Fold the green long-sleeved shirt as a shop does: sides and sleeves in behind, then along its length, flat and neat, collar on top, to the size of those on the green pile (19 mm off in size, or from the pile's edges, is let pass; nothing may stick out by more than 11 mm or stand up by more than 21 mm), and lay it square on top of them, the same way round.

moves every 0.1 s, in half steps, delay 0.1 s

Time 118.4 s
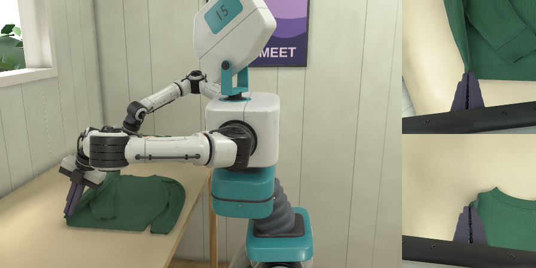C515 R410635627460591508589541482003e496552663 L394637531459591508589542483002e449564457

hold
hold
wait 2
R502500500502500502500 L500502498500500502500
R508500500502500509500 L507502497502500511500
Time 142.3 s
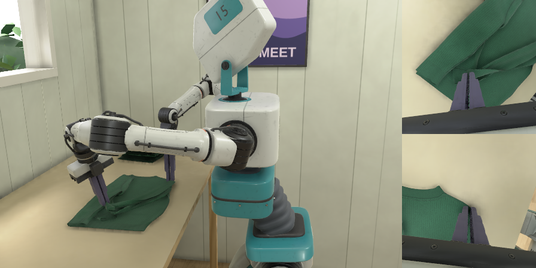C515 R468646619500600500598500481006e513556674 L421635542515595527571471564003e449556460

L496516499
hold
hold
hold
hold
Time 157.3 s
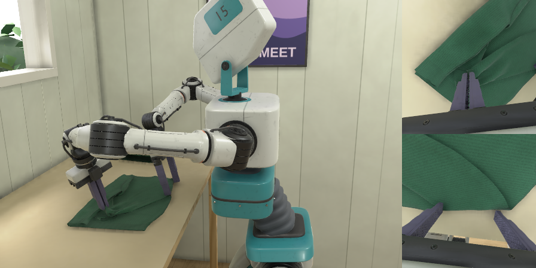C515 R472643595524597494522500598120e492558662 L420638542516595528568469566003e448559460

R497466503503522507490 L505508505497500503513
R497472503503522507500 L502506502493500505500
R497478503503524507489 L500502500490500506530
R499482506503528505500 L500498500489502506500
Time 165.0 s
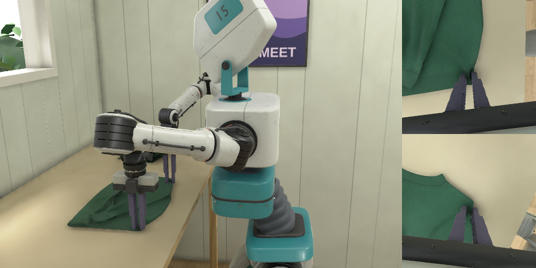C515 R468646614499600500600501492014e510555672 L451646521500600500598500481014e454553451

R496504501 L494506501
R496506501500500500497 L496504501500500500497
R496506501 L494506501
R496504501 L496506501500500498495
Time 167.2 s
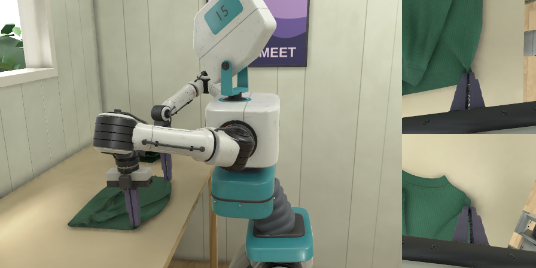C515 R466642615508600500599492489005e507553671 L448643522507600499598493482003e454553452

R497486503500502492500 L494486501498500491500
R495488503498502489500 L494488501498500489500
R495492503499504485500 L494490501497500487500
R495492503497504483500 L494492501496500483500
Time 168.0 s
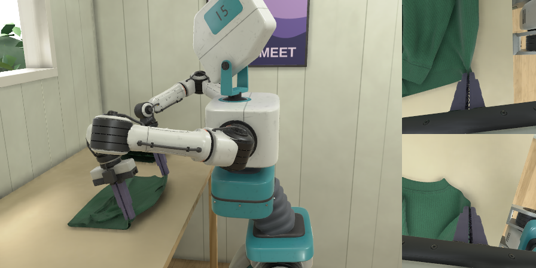C515 R464638616527596496595472485003e500553666 L445638522527596495594473482003e451555456

R489494504498504481500 L485494503496500481500e487504530
R489496504497504483500 L485496503496500483500e487508530
R493498503498502489500 L489498502498500491500e492508519
R498500502
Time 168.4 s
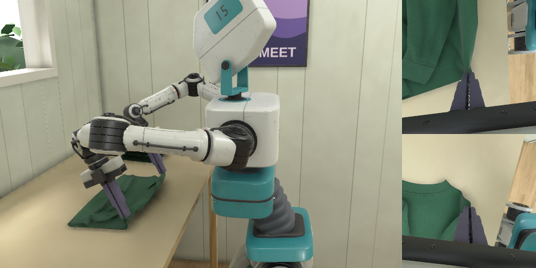C515 R461637617542591493589458484003e494555662 L441637522541591492589458483003e448557463

L500498498500500500500
hold
hold
hold
hold
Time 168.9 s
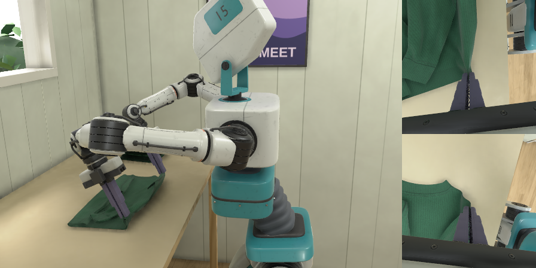C515 R461637617542590493589457484003e493555662 L441636522541591492589458483003e448558463

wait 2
R493502503500500492500 L491502502498500491500
R489502504497500483500 L485504503496500483500
R485504505496502481500 L483506503496500479500
R487506503496502481500 L485504503496500481500
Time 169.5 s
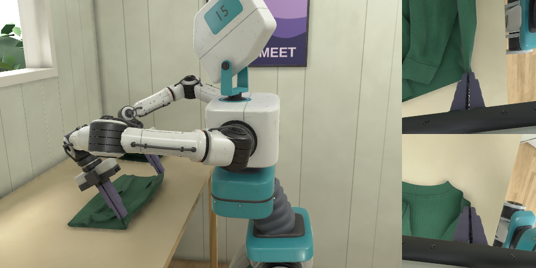C515 R460637618548588492586452484003e490557659 L439637523547588491586452484003e446560467

R491506502497500483500 L487504501496500481500
R491506502497500483500 L489508502496500481500
R491506502497500483500 L489510502497500485500
R491508502499500487500 L489510502497502487500
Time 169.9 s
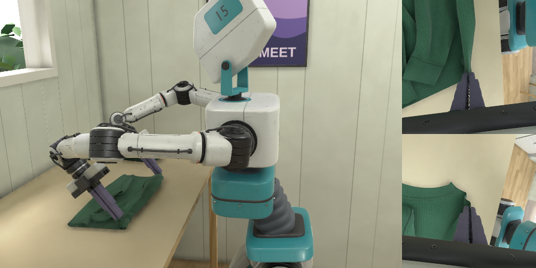C515 R457638618561579488577438485003e484562653 L436638523561578489577438486003e443566476

R493510503498500489500 L492510500496502489500
R493510503498500489500 L494512501496500489500
R496510501499500487500 L494514501496500489500
R498510502499500487500 L496514501498500489500
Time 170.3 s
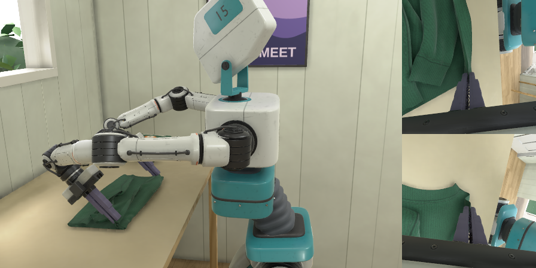C515 R455640619567573487571431486003e479567648 L434641523568572487571430487003e442572483

hold
R500502500
hold
hold
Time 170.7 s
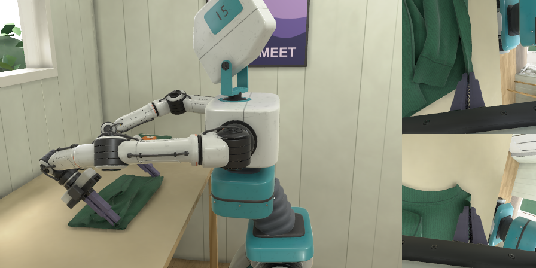C515 R455641619570570487568428486003e477570645 L434642524571569486568428487003e442575487

hold
R494502501500500502500 L496502501
R489502502 L494502501500500502500
R491502502499500504500 L496502501501500504500
R494502501501500506510 L496500501503500507510
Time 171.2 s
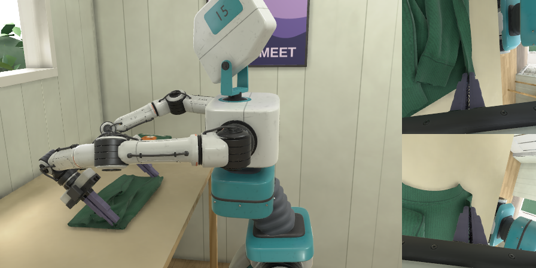C515 R454641619570570486569429487003e476570644 L433642524570570486569428487003e442575488

R496500501503500513506e509476514 L498500500503500513505e502472474
R498500502504500519512 L498500500504500521512
R500496500503500523500 L498496498503500523500
R500494498503500523514 L500494500505500524515
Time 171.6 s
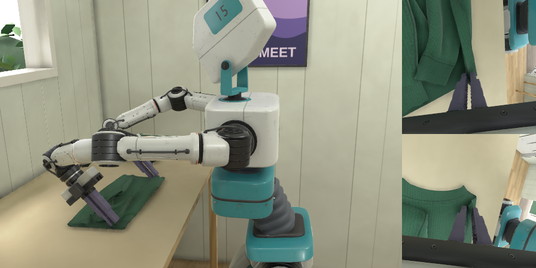C515 R453642619563577488576436485008e479566648 L432643524562577488576436486007e442570482

R502494498505500524500 L502496500505500524500
R502496498505500524505 L502498498505500524504
R502500498505500526500 L503500497505500526500
R504504499506500530505 L505502497506500528503
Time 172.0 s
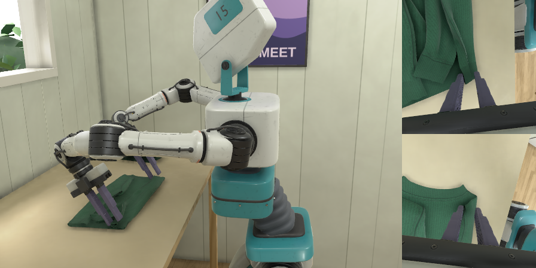C515 R453641619547588491586452484027e486559656 L433642524547588490586452483026e444563472

R507504497505500532500 L507502495506500530500e518470453
R507502495504500529505 L510502494506498530504
R507502495506500530500e542478525 L510504494508500530500
R505502495506500530505 L507504495508500530503
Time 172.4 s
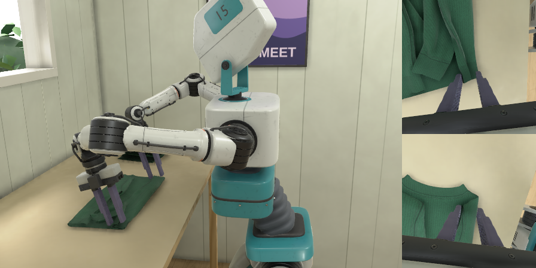C515 R454641618526597495595474482037e496554663 L434642523526597494595474482033e448557461

R503502497506500530500 L503502495506500530500e522476466
R498502498504500528500 L498500498504500528500
R494502499503500517500 L494500501503500517500
R490502500 L488502499
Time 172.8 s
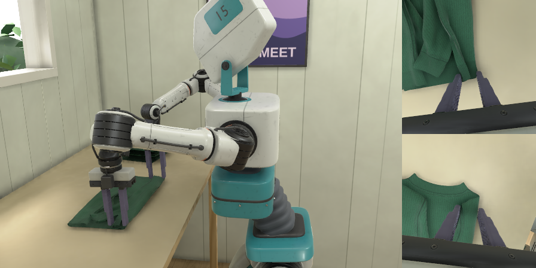C515 R455642618503600500598497482042e504551668 L435643522502600499598498481036e453552453

R483504503 L479504502
R477504503 L472504504
R472504504 L468504505
R471506504 L466504505
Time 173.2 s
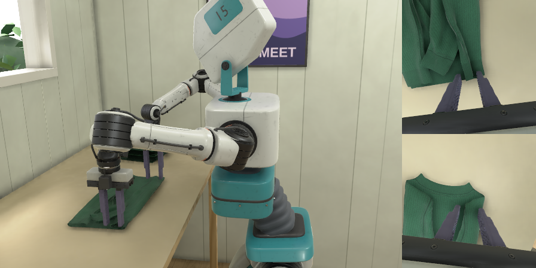C515 R451642618500600500598500481042e503552667 L431643522500600500598500482036e452553454

R471506504 L466504505
R472504506 L468504505
R476502505 L475502503
R481500502500500502496 L483500503500500500497
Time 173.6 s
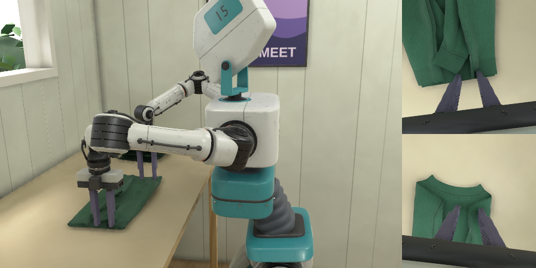C515 R446643619501600500598499482042e499553665 L424644523501600500598499481036e451555457

R487494503 L490492500500500500508
R491486504500500500492 L494484499500500500506
R493472505e503484497 L496472499e505482497
R495464505500500500496e507480497 L496462499500500500504
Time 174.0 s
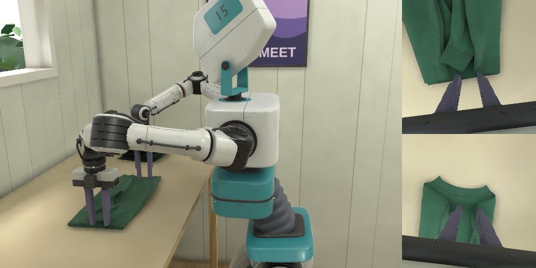C515 R442643620500600500598500482034e498553665 L421643523501600500598499481036e450555458

R499458504 L497454497
R499456506 L498454498
R499472504 L498472500
R500492502 L500492500
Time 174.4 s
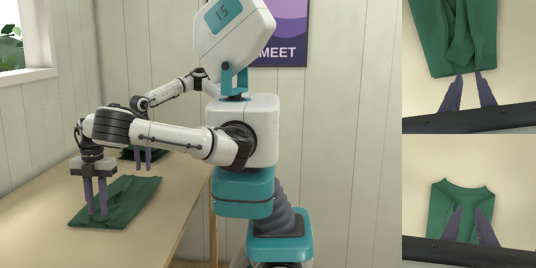C515 R441633621500600500598500481030e500549664 L420633523500600500598500481030e452551457

hold
hold
R493498494500516502500 L507498516503492503500
R488494489497530503500 L514494532505484503500
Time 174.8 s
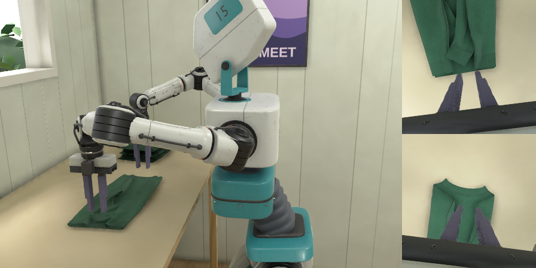C515 R441632621500600500598500482030e500549665 L420632523501600500598499481030e452550457

R486492489497534503500 L516492538507482504500e499486512
R486494489497534503503 L516494538507482504503
R486494489497534503500 L517494536507480504500
R484492490497534503500 L517494536507480504500
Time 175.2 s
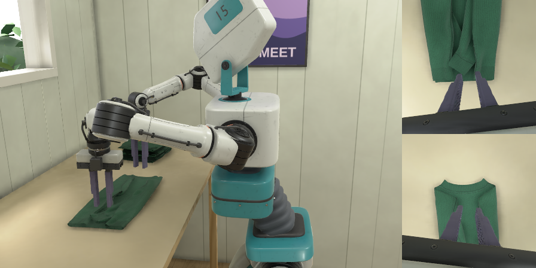C515 R438631619498600498591501458030e499548663 L423631531497600504600503495030e452548459

R484492490497534505500 L517494536507482504500
R486494491497534505500 L517494536507482504500
R486494491499534504500e494486489 L517492536507482504500
R486494489499534504500e493484486 L517492536507482504500
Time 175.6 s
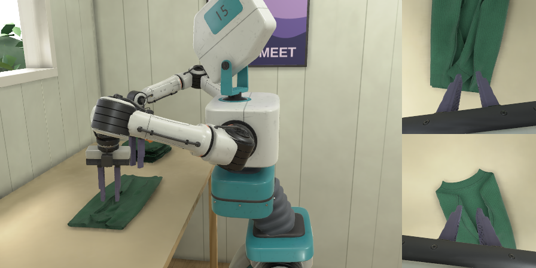C515 R435629616494600497576503435033e498546662 L427629539493599509599506510033e451546462

R486494489497534503500e494490490 L515494536507482504500
R486492491497534503500e494492490 L517494536507482504503
R484492490497534503500e496490491 L515492536507480504500
R486494491497534503503 L515492536507482504500
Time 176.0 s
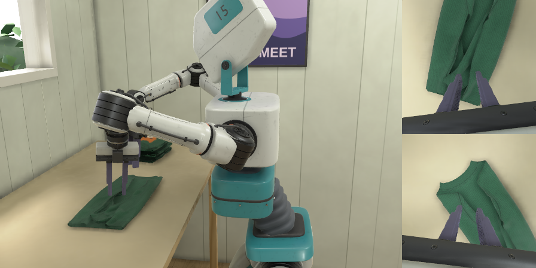C515 R431628614491600498556504417033e496544659 L431628547489598513597508524033e451544466

R486494491497534503500 L517494536507482504500e502482527
R486494491497534503500 L517494536505482503500e502480529
R486492491497534505500 L515492536507482504500e502484527
R486492491497534505500 L515494534507482504500e502486527
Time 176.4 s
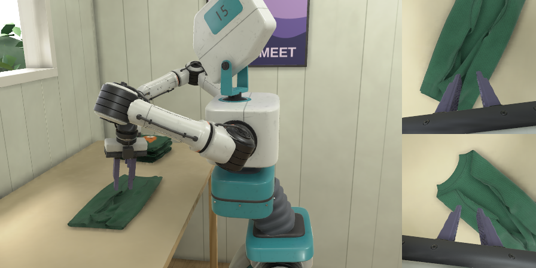C515 R428626612488599499532503405036e495542657 L434626555484597516592509539036e451540472

R486494491497534503500 L517494534507482504500e502486529
R486494491497534503500 L517492536507482504500e503486531
R486494489497534503500 L515492536507480504500e505486532
R486492491497534503503 L515492536507480504503e505486534
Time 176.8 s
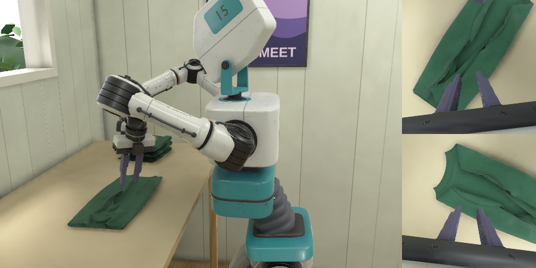C515 R425625610484599500506501400036e493539654 L438625563478596518585509552036e452537479

R486492491499534504500 L515492536507482504500e507484534
R486494491499534504500 L515494536507482504500
R486494491497534503500 L515494534507482504500
R488492491497534503500 L515492534507482504500
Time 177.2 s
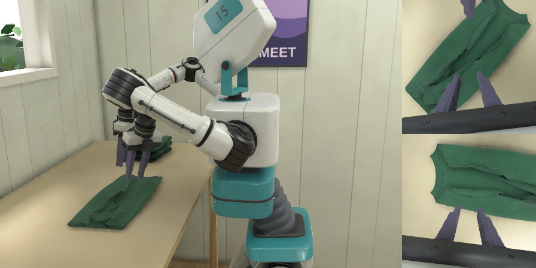C515 R422623608482598503482500402039e491537650 L441623570473594520577509563039e454534487

R488492491497534503500 L517492534507482504500
R486494491497534505500 L517492534507482504500
R485494493499534506500 L515492534507482504500
R487494493499530504500 L514494532505484503500e516486540
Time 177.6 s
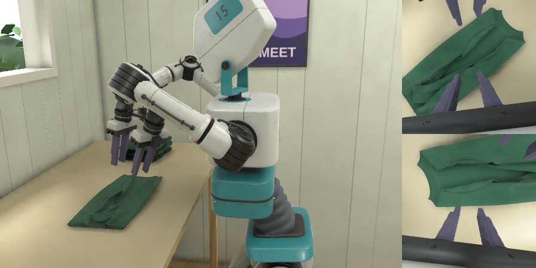C515 R419622606481598506456497410039e489535646 L444622578468592520567507574039e456531496

R493496494498518502500 L508496520504490501500
hold
hold
L500500500
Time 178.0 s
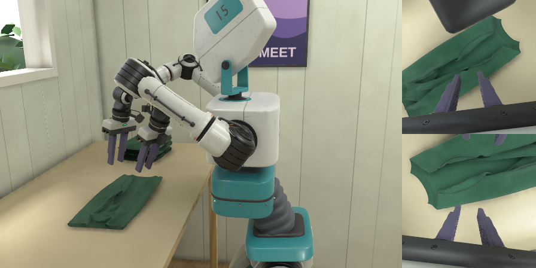C515 R417621605480598508441494420039e488534643 L447621583464591520559505581039e458529502

hold
B500500504
B499500510
B498500518
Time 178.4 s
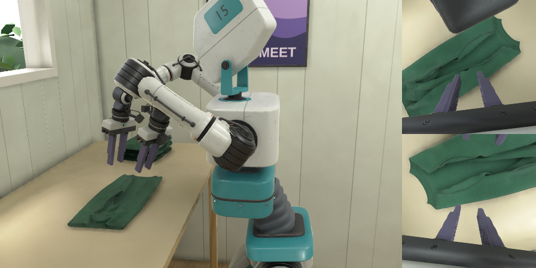C515 R416621604480598508442494419039e488534643 L446621582464591520558505581039e458529501

B497500525
B497500532
R498500498 L500500498 B496500539
B495500545
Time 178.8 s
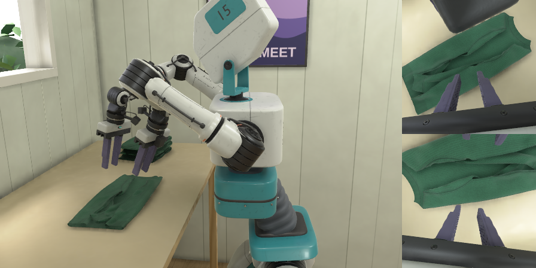C515 R413621592479598506449494414039e481534638 L445621574463591517551505586039e462529495

B495500551
B495499556
B494499561
B493500566
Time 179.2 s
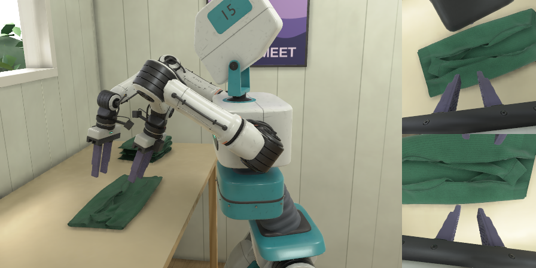C515 R409621570479598503464495407039e469534627 L443621556461591511536505593039e473529482

R500498498 L500500498 B493500570
L500500498500498500500 B493500574
B492499576
L500500500 B492499578
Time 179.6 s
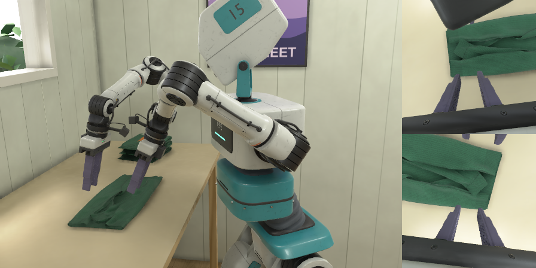C515 R410621538479598498485495401039e456534608 L446621533459591501514505599039e491529468

B492499580
B492500582
B492500582
B492499581
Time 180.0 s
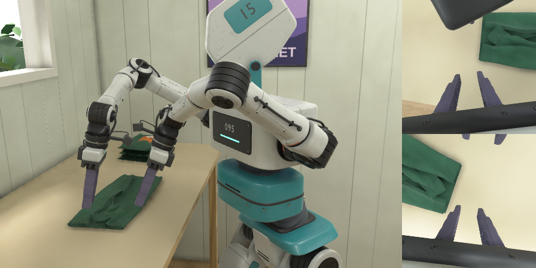C515 R417621509480598493507495400039e447534584 L454621512460591492492505600039e515529457

B492499579
B492500578
B492500576
B492499573
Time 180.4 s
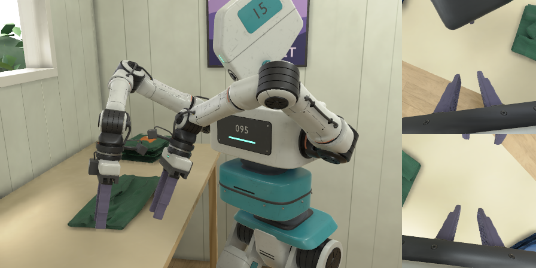C515 R436621475482598488535495406039e443534559 L470621488464591482465505594039e541529452

B493499569
B494500564
B494500560
B494500555
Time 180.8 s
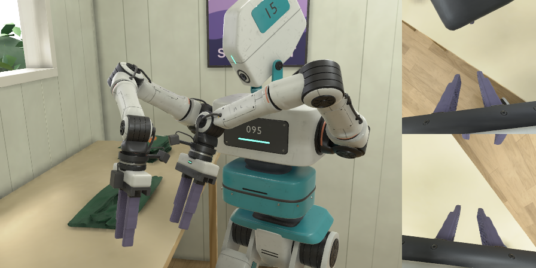C515 R455621454485598485553495416039e445534536 L486621474468591474446505584039e564529454

R500500502 B495500549
B496500543
L498500500 B496499537
B497499530
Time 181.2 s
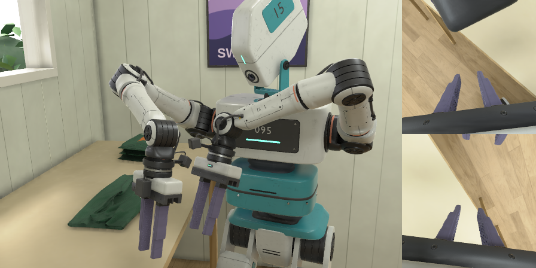C515 R472621442488598482565495424039e450534521 L499621466472591470434505575039e580529458

R498500502 B498500523
B499501516
R498500502 L498500502500502500500 B499500509
B497500503
